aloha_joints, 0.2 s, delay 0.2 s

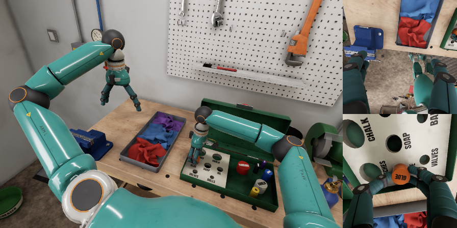R joints 110 31 -73 86 93 -91 -87, 480 37 47, 0 0 -100, -97 24 0, 29, tips 0 -23 146, 12 23 147, -12 23 146. L joints 135 93 -80 97 -63 114 -51, 416 357 297, 0 0 -100, 0 -100 0, 126, tips 0 75 145, 12 -74 147, -12 -74 147. Torso joints 428. Base. Camera -119 7 665, 81 22 -55, 29 -96 5
[2.355, 1.630, -1.389, 1.694, -1.096, 1.995, -0.897, 1.00, 0.000, 0.075, 0.145, 0.012, -0.074, 0.147, -0.012, -0.074, 0.147, 1.917, 0.546, -1.267, 1.507, 1.616, -1.596, -1.524, 0.23, 0.000, -0.023, 0.146, 0.012, 0.023, 0.147, -0.012, 0.023, 0.146, 0.428, 0.000, 0.000, 0.000]

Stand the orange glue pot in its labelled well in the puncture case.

[2.355, 1.630, -1.389, 1.694, -1.096, 1.995, -0.897, 1.00, 0.000, 0.075, 0.145, 0.012, -0.074, 0.147, -0.012, -0.074, 0.147, 1.916, 0.546, -1.268, 1.507, 1.615, -1.596, -1.524, 0.30, 0.000, -0.027, 0.146, 0.012, 0.027, 0.147, -0.012, 0.028, 0.147, 0.428, 0.000, 0.000, 0.000]
